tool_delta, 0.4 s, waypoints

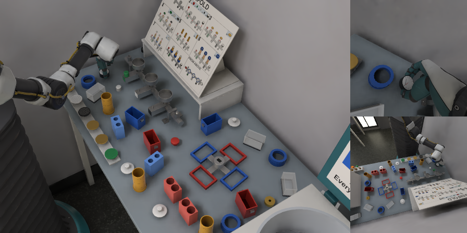R -300 1155 1297, 0 100 0, -34 0 94, 39, tips 15 18 124, 24 71 126, 6 73 125, -10 40 65, -21 39 59. Base. Camera 1186, 0 74 67, 100 0 0

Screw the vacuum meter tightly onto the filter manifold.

R500500489500500500484t501514498i499492499m500495499r500500496l501501496 B500500500
